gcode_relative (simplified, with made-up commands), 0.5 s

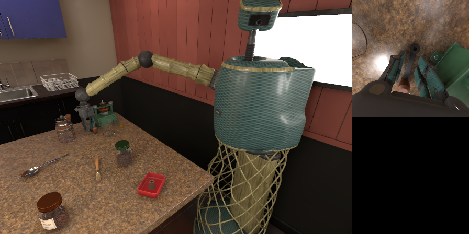R 932 -461 30, 0 0 -100, -79 -61 0, 34. Base. Camera 730 838 637, -29 -86 -41, -95 32 0

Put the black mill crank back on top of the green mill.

G91 G1 X0.5 Y0.0 Z-6.4 A0.3 B-0.3 C0.0 S0.0
